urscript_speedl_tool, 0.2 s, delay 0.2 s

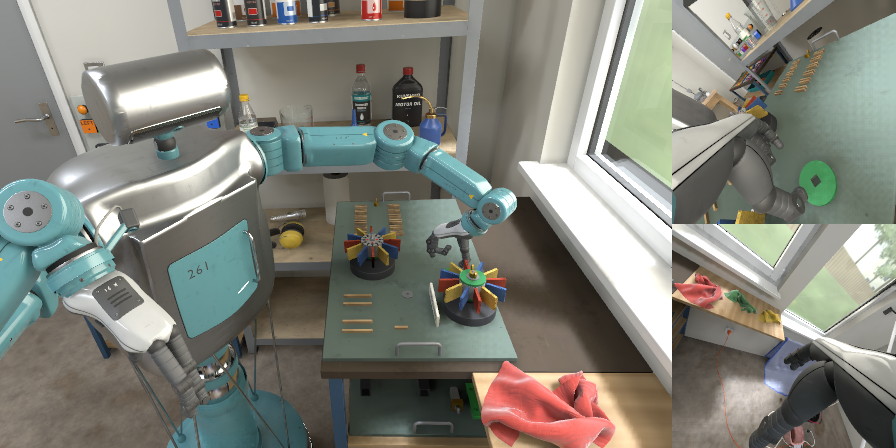R -224 403 340, 0 100 0, 81 0 -58, 96, tips 15 -12 123, 21 106 124, 4 106 125. L 248 676 906, -1 100 0, 82 1 -57, 42, tips 15 -7 119, 15 -86 119, 7 -43 74. Base. Camera 1541, -3 52 85, 100 6 0

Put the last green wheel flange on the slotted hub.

speedl(in_tool([0.000, 0.000, 0.000, 0.00, 0.00, 0.00]), a=5) # right
rq_move(0) # right
set_thumb([0.000, 0.000, 0.000]) # right
set_index([0.000, 0.000, 0.000]) # right
set_middle([0.000, 0.000, 0.000]) # right
speedl(in_tool([0.003, 0.010, 0.005, -0.01, -0.01, -0.04]), a=5) # left
rq_move(143) # left
set_thumb([0.000, 0.000, 0.000]) # left
set_index([0.000, 0.000, 0.000]) # left
set_middle([0.000, 0.000, 0.000]) # left
set_base([0.000, 0.000, 0.00])
